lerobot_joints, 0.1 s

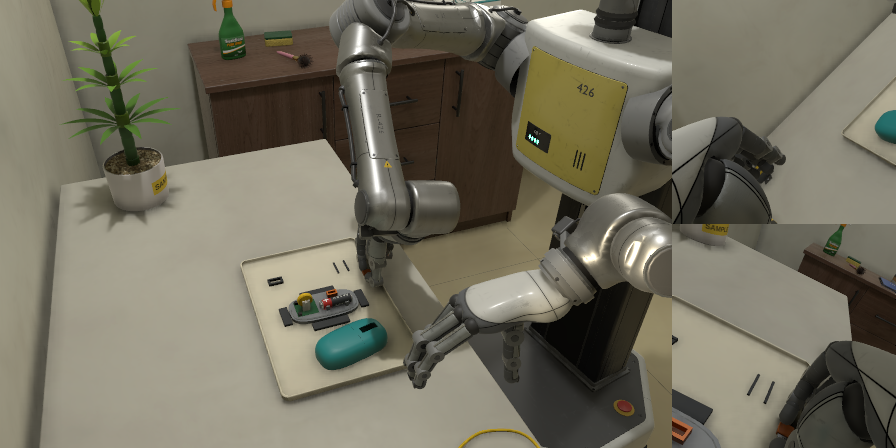R joints 112 15 -113 79 -70 92 -1, 545 8 10, 19 -4 -98, -20 -98 0, 5, tips 17 34 123, 19 65 123, 7 47 74, -11 43 66. L joints 40 84 -23 111 -105 55 -162, 607 338 138, 26 0 -97, -91 34 -25, 104, tips 9 10 133, 25 -112 135, 6 -113 135, -11 -113 131. Torso joints 561. Camera 949 689 683, -37 -72 -58, -88 47 -2
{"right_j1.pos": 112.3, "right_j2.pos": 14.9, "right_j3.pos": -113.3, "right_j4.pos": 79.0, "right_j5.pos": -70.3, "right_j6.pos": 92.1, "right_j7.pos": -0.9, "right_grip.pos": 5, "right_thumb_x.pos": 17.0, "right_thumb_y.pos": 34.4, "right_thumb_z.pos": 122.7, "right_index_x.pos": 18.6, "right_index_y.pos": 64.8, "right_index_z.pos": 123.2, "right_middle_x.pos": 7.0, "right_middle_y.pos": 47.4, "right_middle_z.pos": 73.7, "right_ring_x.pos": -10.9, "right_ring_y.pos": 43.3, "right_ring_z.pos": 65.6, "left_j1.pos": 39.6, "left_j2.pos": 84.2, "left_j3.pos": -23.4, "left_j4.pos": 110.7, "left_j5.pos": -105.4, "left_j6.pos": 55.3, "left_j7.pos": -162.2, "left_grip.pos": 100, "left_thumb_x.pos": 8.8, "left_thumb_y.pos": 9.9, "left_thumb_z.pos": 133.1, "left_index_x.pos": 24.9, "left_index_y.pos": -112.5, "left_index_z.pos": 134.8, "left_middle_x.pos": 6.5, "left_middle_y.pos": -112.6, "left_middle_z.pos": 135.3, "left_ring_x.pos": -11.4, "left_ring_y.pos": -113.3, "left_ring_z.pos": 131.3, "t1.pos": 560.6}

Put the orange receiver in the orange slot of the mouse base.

{"right_j1.pos": 112.9, "right_j2.pos": 15.8, "right_j3.pos": -113.0, "right_j4.pos": 78.6, "right_j5.pos": -69.6, "right_j6.pos": 93.1, "right_j7.pos": -1.5, "right_grip.pos": 0, "right_thumb_x.pos": 17.4, "right_thumb_y.pos": 39.8, "right_thumb_z.pos": 120.8, "right_index_x.pos": 19.0, "right_index_y.pos": 61.2, "right_index_z.pos": 122.0, "right_middle_x.pos": 7.0, "right_middle_y.pos": 47.4, "right_middle_z.pos": 71.7, "right_ring_x.pos": -10.9, "right_ring_y.pos": 44.3, "right_ring_z.pos": 63.5, "left_j1.pos": 39.6, "left_j2.pos": 84.2, "left_j3.pos": -23.4, "left_j4.pos": 110.7, "left_j5.pos": -105.4, "left_j6.pos": 55.3, "left_j7.pos": -162.2, "left_grip.pos": 100, "left_thumb_x.pos": 8.8, "left_thumb_y.pos": 9.9, "left_thumb_z.pos": 133.1, "left_index_x.pos": 24.9, "left_index_y.pos": -112.5, "left_index_z.pos": 134.8, "left_middle_x.pos": 6.5, "left_middle_y.pos": -112.5, "left_middle_z.pos": 135.3, "left_ring_x.pos": -11.4, "left_ring_y.pos": -113.3, "left_ring_z.pos": 131.3, "t1.pos": 560.7}
